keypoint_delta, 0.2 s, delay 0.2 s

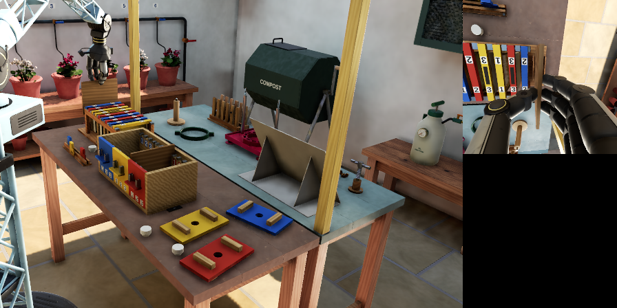R -597 568 2130, -7 99 10, -62 -12 78, 2, tips 0 -15 175, 30 11 178, 0 11 178, -30 11 178. Base. Camera 832, 3 40 92, 100 -7 0

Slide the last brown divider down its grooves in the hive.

R516424472498499502503500495t500515493i500493497m500492497r500492497 B500500500
